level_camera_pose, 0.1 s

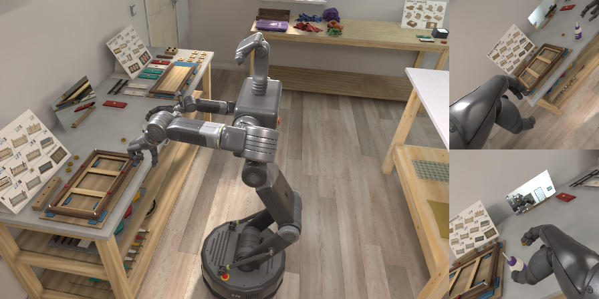R -373 984 1495, -60 41 -69, -75 0 66, 64, tips 15 8 125, 24 86 126, 6 87 125, -9 40 66, -21 39 60. L -265 758 894, 0 100 1, 88 0 -48, 46, tips 15 -16 124, 24 -77 125, 6 -77 125, -10 -40 66, -22 -39 60. Base. Camera 1119, 1 62 79, 100 -1 0
R407746624440541431425500566064t500500500i500500500m500500500r500500500l500500500 L434689474500600501588500452046t500500500i500500500m500500500r500500500l500500500 B500500500

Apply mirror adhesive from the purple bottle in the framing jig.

R406747624440541431425500566062t500502500i500498500m500498500 L434689474500600500588500452046i500501500l500500499
